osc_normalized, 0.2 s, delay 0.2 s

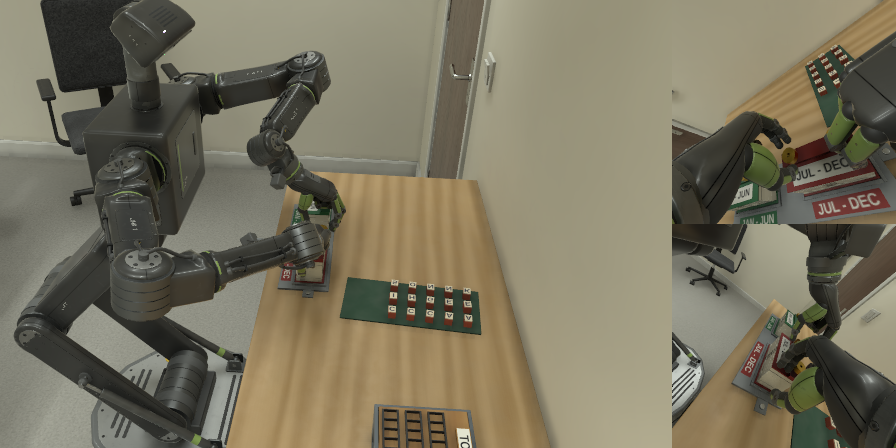R 372 -170 76, 1 28 -96, 2 96 28, 33, tips 15 23 124, 23 71 125, 6 71 125, -10 40 66, -22 39 59. L 401 -53 95, 7 1 -100, -98 -16 -7, 33, tips 16 -23 124, 24 -71 125, 6 -71 125, -10 -40 64, -21 -39 58. Base. Camera 469 -1238 880, -2 84 -55, 100 5 3

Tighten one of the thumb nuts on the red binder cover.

[0.001, 0.002, 0.000, 0.000, 0.000, 0.000, 0.31, 0.000, 0.000, 0.000, 0.000, 0.000, 0.000, 0.000, 0.000, 0.000, 0.000, 0.000, 0.000, 0.000, 0.000, 0.000, 0.003, 0.001, -0.004, 0.006, -0.002, 0.055, 0.32, 0.000, 0.000, 0.000, 0.000, 0.000, 0.000, 0.000, 0.000, 0.000, 0.000, 0.000, 0.000, 0.000, 0.000, 0.000, 0.000, 0.000, 0.000]
